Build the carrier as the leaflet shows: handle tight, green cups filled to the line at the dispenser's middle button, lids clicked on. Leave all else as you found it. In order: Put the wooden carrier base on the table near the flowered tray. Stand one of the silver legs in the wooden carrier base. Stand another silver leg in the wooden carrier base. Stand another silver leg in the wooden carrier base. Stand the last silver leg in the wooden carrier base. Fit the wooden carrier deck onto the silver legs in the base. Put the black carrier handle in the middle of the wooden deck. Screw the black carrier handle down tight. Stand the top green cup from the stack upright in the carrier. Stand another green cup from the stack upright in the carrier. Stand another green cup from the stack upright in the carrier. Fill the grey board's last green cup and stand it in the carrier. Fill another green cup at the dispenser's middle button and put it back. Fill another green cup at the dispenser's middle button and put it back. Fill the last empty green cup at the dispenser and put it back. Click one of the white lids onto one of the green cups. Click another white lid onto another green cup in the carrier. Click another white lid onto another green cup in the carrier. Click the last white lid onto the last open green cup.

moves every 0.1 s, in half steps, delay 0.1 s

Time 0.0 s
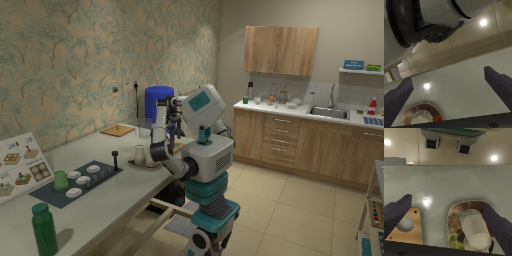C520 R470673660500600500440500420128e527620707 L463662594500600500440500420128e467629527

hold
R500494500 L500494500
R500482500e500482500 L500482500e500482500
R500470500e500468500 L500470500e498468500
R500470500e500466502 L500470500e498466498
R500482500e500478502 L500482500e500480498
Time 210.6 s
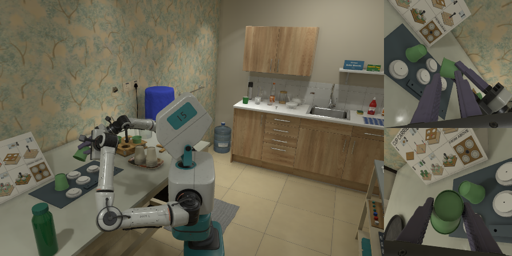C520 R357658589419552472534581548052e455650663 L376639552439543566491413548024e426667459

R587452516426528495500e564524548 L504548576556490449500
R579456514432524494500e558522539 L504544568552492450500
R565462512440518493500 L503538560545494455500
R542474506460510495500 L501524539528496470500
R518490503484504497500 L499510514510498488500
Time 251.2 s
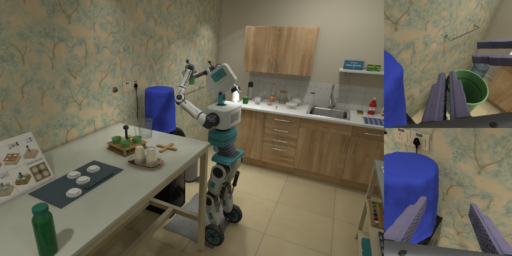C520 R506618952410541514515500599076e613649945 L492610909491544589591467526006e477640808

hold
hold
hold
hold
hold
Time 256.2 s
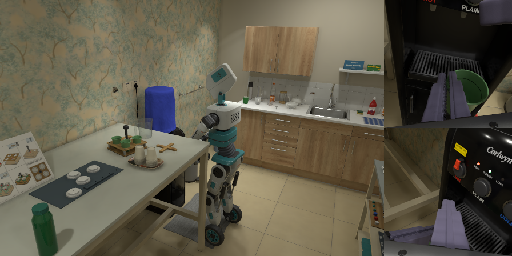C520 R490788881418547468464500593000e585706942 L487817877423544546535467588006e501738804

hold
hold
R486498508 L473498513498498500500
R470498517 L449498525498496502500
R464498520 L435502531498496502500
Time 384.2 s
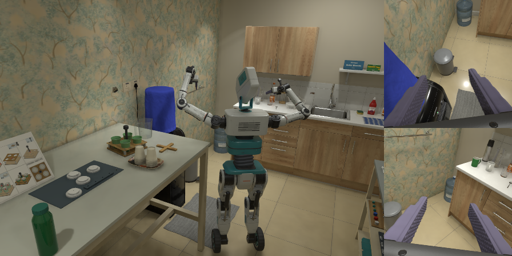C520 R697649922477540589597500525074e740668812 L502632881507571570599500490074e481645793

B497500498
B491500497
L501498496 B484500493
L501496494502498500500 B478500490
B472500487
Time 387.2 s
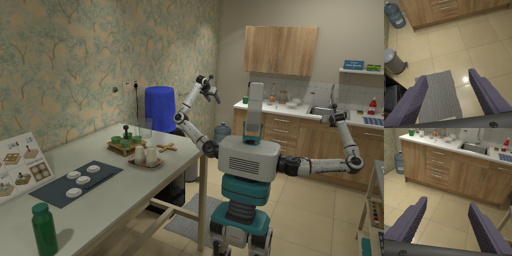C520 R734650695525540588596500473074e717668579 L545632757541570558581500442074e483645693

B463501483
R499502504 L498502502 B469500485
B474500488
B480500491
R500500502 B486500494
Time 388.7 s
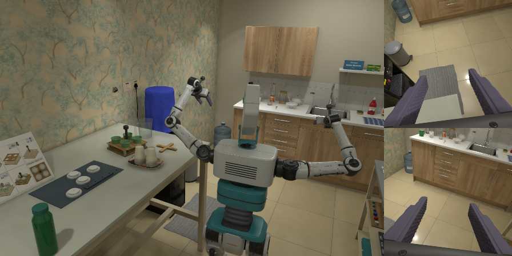C520 R719649697518540590598500481074e710668573 L526632743536570561586500449074e471646673

R498500502 B525501563
B527502568
B529502572
B530502575
B531502578
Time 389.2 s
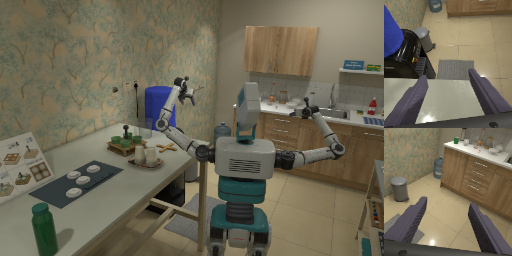C520 R691649745494540591600500506074e714668621 L492632740520570568596500472074e457646659

R500500500 L500500498 B532503580
B533503582
B534502583
B533502582
L500500500 B532502580
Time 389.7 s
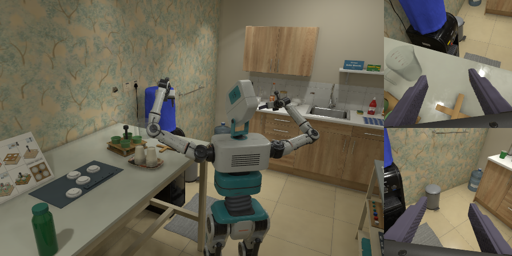C520 R641650791467541585593500537074e701668680 L453632725498570571600500503074e445646638

B532503578
B531502576
B529502573
B527502569
B526502564
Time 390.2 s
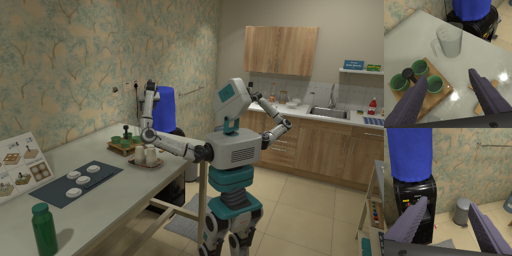C520 R584650819444541572579500562074e673668730 L423632702478570567595500531074e440646615

B523501558
B521501552
B518501545
R504498499 L502500500 B516500538
B512500531
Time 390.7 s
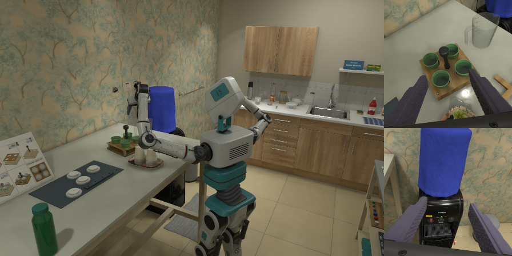C520 R541650827430541559565500576074e644668760 L407632680465570562587500550074e441646598

L502498502 B509500524
L502498500 B506500515
R504500499 L502500500 B503500507
L502500502
R502500500
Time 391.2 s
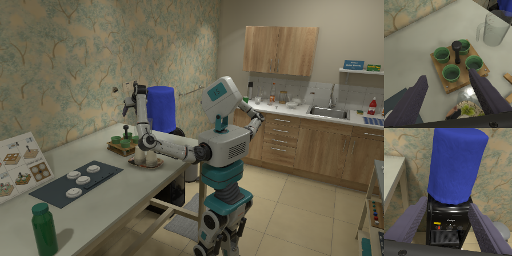C520 R527650828427541555560500580074e632668769 L402632673461571559583500555074e442646592

hold
hold
L481526484498496498500
L461552467495490495500
L445572453493488493500
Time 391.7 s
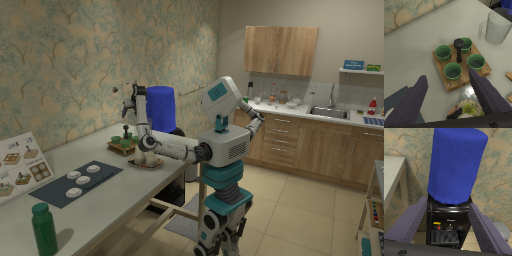C520 R528650828427540555560500580074e632668769 L400636671460572557582500557074e442647591

L440580450494486491500
L438584448494484491500
L439584446493484493500
L439582446493484493500
L439582446493484493500
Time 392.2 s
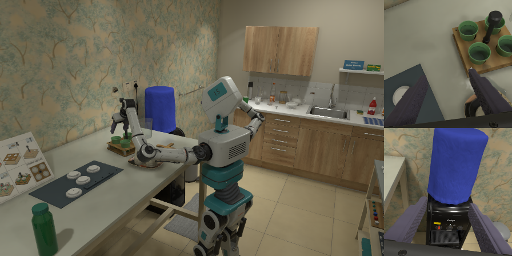C520 R528650828427540555560500580074e632668769 L384658657459578547573498568074e442658583

L438584448493484495500
L436584448493484495500
L438582448493484495500
L439582446493482495500
L439582446493482495500
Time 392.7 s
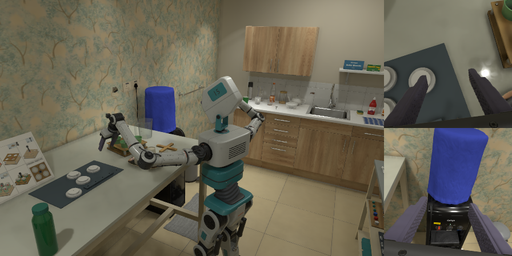C520 R528650828427540555560500580074e632668769 L366680643458583536562498578074e442665579

L440580448493484495500
L447570456494486497500
L458554464496488499500
L477530480498492500500e502498498
hold
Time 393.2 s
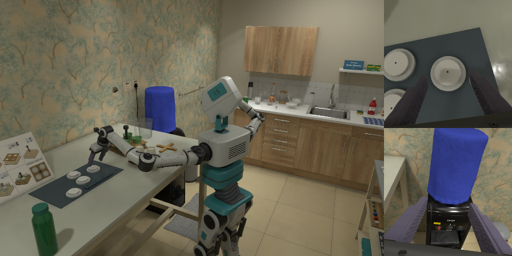C520 R528650828427540555560500580074e632668769 L352699631457587526551500586074e442669579

L500498500
hold
L498502502
L486518512
L476534520498502500494
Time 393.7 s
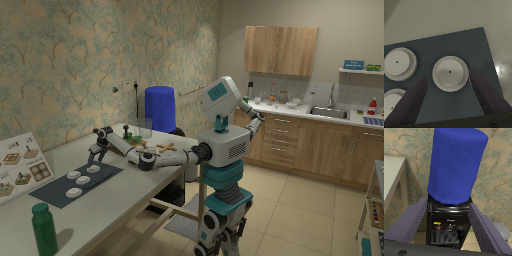C520 R528650828427540555560500580074e632668769 L352700631457586526551500586074e442668579

L476542520
L483538513500500500500
L491524504
hold
hold
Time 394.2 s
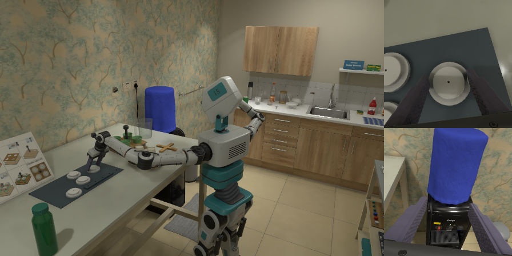C520 R528650828427540555560500580074e632668769 L347708635457587525551500586068e440668583

L500502500500500500460
R500500500 L500502500500500500460
L500502500500500500490
L500502500498500500490
L500502500498500500490
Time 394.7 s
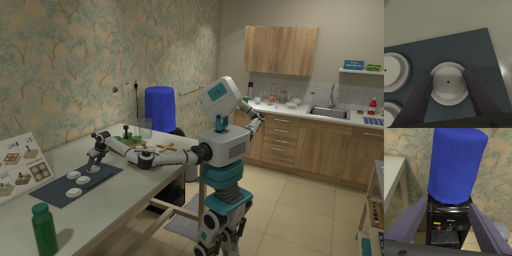C520 R528650828427540555560500580074e633668769 L347708635457587526551500586056e440668583

hold
hold
hold
hold
L500482500
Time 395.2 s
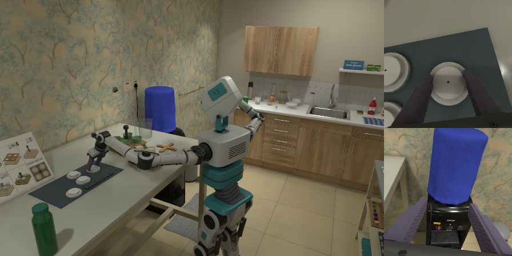C520 R528650828427540555560500580074e633668769 L347708635457587525551500586056e440668583

L502462502
L513452519500504500500
L527456540500510500500
L543464563500516500500
L557468579500520500500
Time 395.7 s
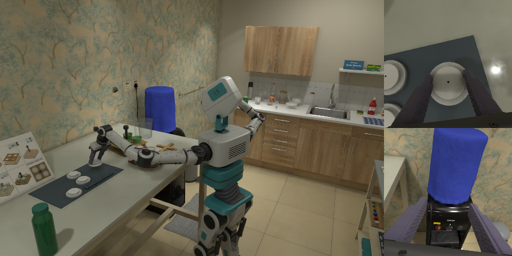C520 R528650828427540555560500580074e633668769 L351699641458587527555500583056e439666585

L564466585500524500500
L566464585500524498500
L566462585500524498500e494480523
L564458585502524498500e496476524
L564458583502526498500e495476528
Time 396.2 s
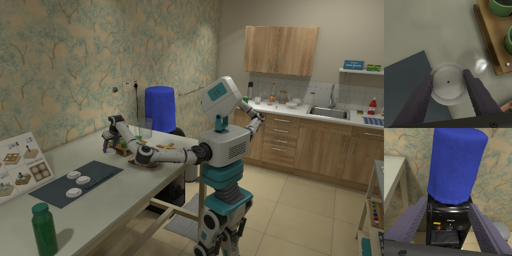C520 R528650828427540555560500580074e633668769 L369689664465587535572501569056e438663589

L564462583500526500500e494476533
L566468585500526500500
L567474587500526498500
L567482587500526498500
L569486588502528500500
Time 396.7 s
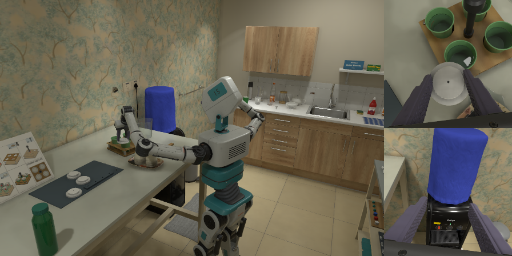C520 R528650828427540555560500580074e632668769 L387680687475587543587500550056e436656599

L569488588502528500500
L566492583500526500500
L551506564500520500500
L533518543502514498500e499498516
L515516519502508498500
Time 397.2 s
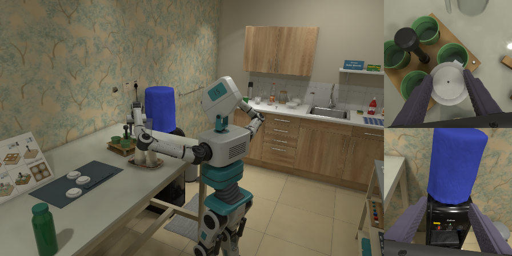C520 R528650829427540555560500580074e632668769 L404679708485587547596500529056e435653611

hold
hold
hold
L494506521
L488512545
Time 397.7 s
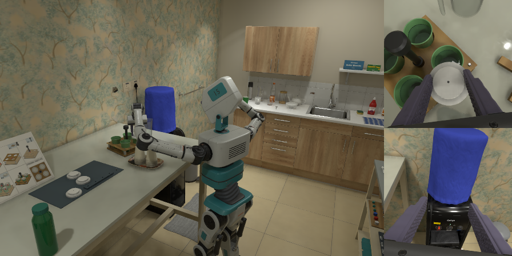C520 R528650828427540555560500580074e632668769 L405680709487587548596500527056e435653612

L485518558500498502500
L486520556
L491522537
L495526517
L497526504
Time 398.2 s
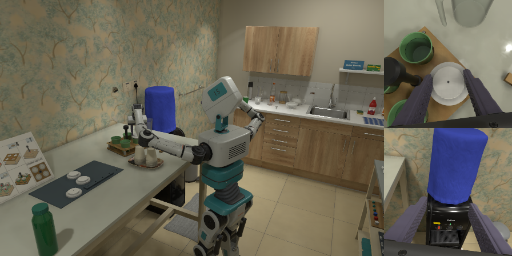C520 R528650828427540555560500580074e632668769 L402686722486587548596500528056e435653623

L498522500
L500524500
L500530500
L500532500
L500530500
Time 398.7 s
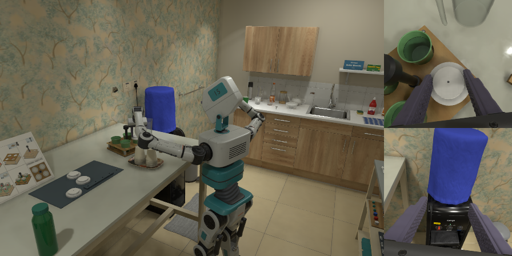C520 R528649828427540555560500580074e632668769 L401688722485585550596501528056e434656622

L500518500
L500506500
L500502500
hold
hold
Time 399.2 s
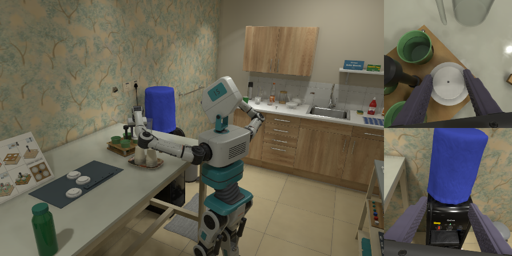C520 R528650828427540555560500580074e633668769 L401688722485586549596500528056e434655623

L500502500500500500512
hold
hold
hold
hold
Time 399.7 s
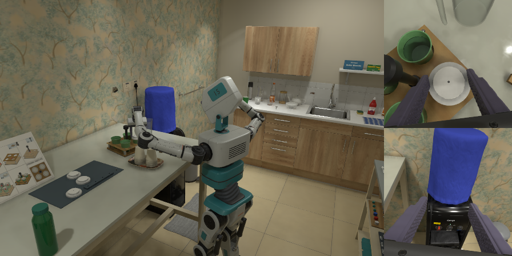C520 R528649828427540555560500580074e632668769 L401688722485586549596500528067e434655622

hold
L502488498
L507464497
L504448487500498500500
L496456469500494500500
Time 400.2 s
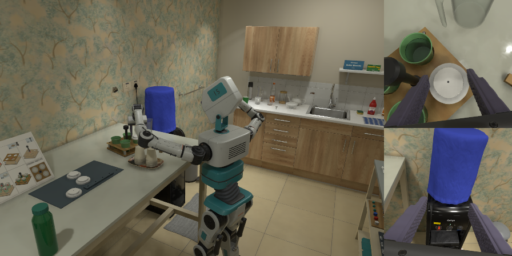C520 R528650828427540555560500580074e632668769 L402683722485586549596500528068e435654623

L480478443500490500500
L464502416500488500500
L457514401500486500503
L455516398500484500500
L455516400498482500500e509514426
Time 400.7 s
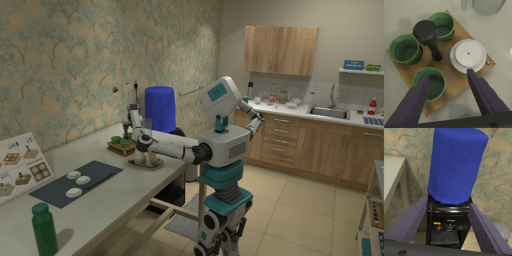C520 R528650828427540555559500580074e632668769 L394681702480586547592501539068e435655610

L455518400498484498500
L455518398500484498505
L455520398498484500500
L455518398498484500500
L455516398500484500500
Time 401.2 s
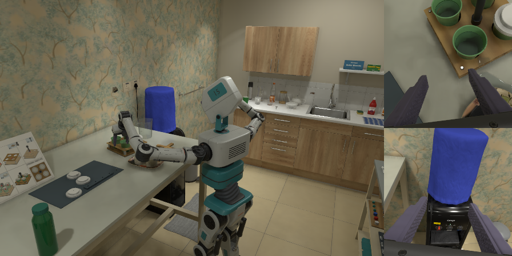C520 R528650828427540555560500580074e633668769 L382686674473586543585500552073e437661591

L455518398498482500500
L455520398498482500500
L455518398500484500500
L455518398500484500500
L455518398498484500500
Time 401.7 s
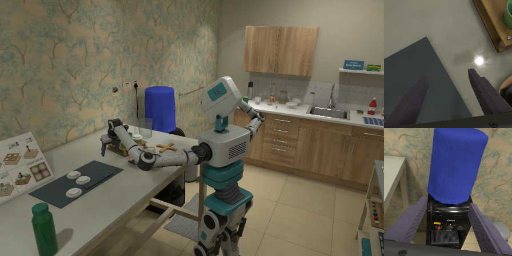C520 R528650828427540555560500580074e633668769 L370691646467586539576500565073e442667579

L454518398498482500500
L455516398500482500500
L455516398500484502500
L455518398498484502500
L455518398498482500500
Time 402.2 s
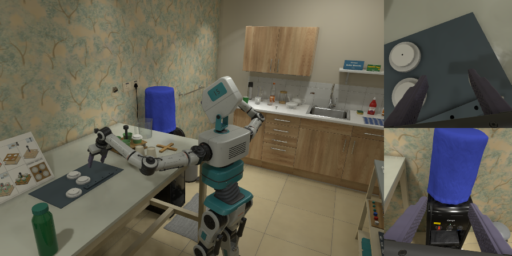C520 R528650828427540555560500580074e633668769 L357695618462586533565500576073e446671573

L460516407498484500500
L466514421498488500500
L477508447500492502500
L490504478500494502500
L497500495
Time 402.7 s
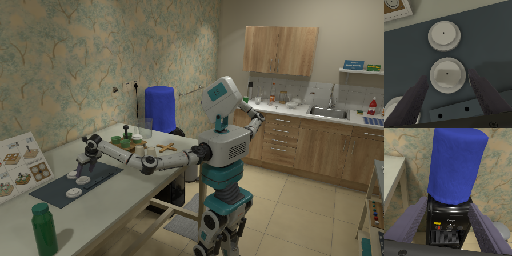C520 R528650828427540555560500580074e633668769 L348699598459587529556499583073e445670574

hold
hold
hold
L488518508
L477536516500502500495
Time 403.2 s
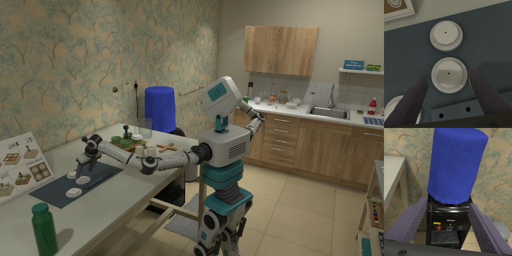C520 R528650828427540555560500580074e633668769 L348699598458586528555500583073e445670574

L477544516
L484540511
L493524505
hold
hold
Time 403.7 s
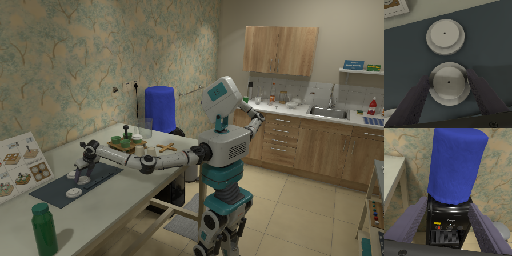C520 R528650828427540555560500580074e632668769 L344708601459587528556500583068e443671576

L500500500500500500460
L500500500500500500460
L500502500500500500490
L500502500500500500490
L500502500498500500490
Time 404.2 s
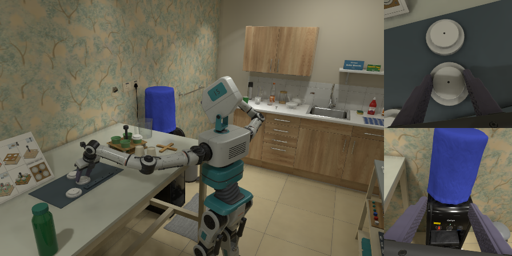C520 R528650828427540555560500580074e632668769 L344708601459586528556500583056e443671576

hold
hold
L498502500500500500500
hold
hold
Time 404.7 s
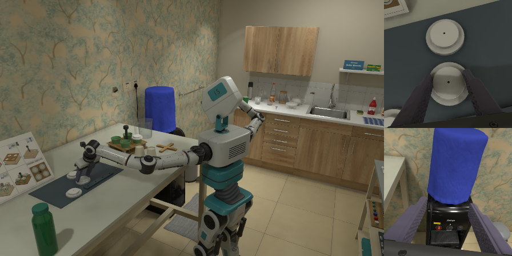C520 R528650828427540555560500580074e633668769 L344708601459587528556500583056e443671576

L500482500
L501462504
L510454524500506500500
L522458547500512500500
L534466571500518500500
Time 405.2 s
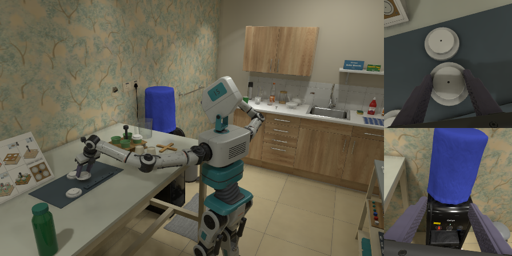C520 R528650828427540555560500580074e632668769 L345701605459587529559500581056e442669578

L544472591500522500500
L549474600500526500500
L548474602502528498500
L550474603502528498500
L551474601500526498500
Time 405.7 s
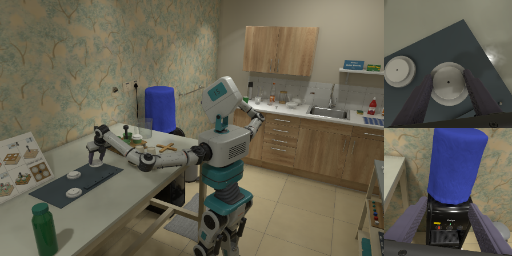C520 R528650828427540555560500580074e632668769 L358693630467587537575500566056e442669579

L551472601500526500500e487484526
L548472602500526500500e486480532
L549472600502526500500e486480534
L551474601502526498500
L549474598500526498500
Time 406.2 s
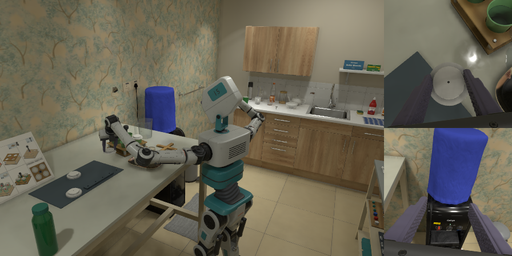C520 R528650828427540555560500580074e633668769 L371685658476587544589501546056e439665586

L549474598500526500500
L549472600500526500500
L550476596502526500500
L537494574502520500500
L524512547502512500500
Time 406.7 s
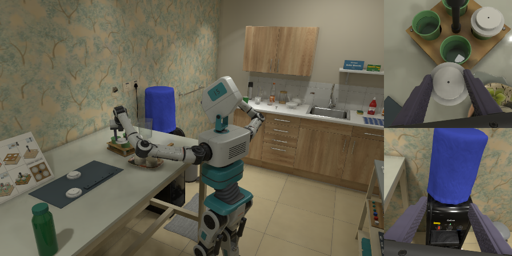C520 R528650828427540555560500580074e633668769 L385679684488587548597501523056e435659601

L512512523
L503504507500502500500
hold
hold
L496506522
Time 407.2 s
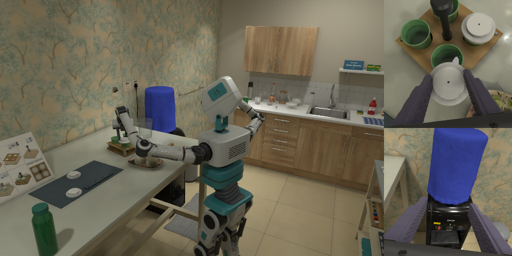C520 R528650828427540555560500580074e633668769 L387681688490587549598500519056e434660604

L491512547
L489516561502500500500
L487518561e496492546
L491522541502500500500
L497526518
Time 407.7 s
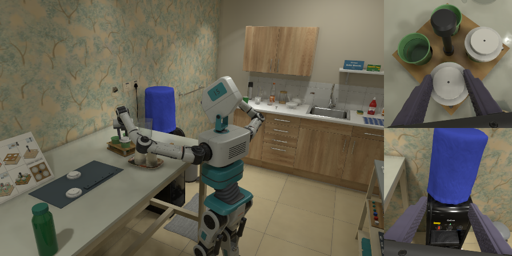C520 R528650828427540555560500580074e633668769 L385684701490586549598500519056e433659613

L499526504
L498522500
L500522500
L500532500
L500534500
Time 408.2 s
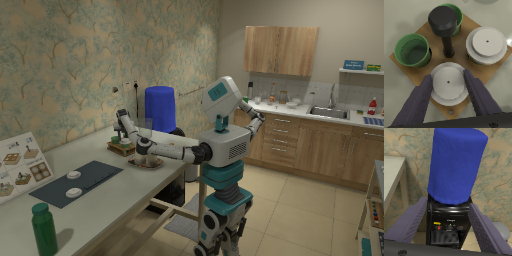C520 R528649828427540555560500580074e633668769 L385688702489585551598501520056e433661613

L500530500
L498518500
L498506500
L500504500
L500502500
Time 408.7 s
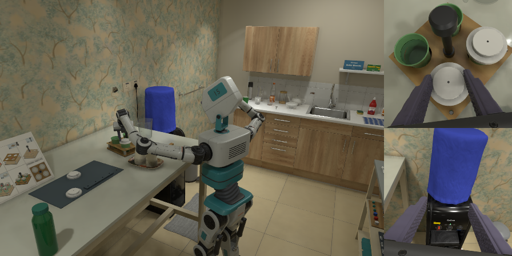C520 R528650828427540555560500580074e633668769 L384688702490586551598500519056e433661613

hold
hold
L500502500500500500512
hold
hold
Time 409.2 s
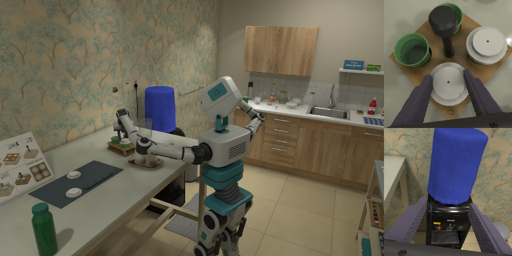C520 R528650828427540555560500580074e633668769 L384688702490586550598500519056e433660614

hold
hold
hold
L500498500
L500476498
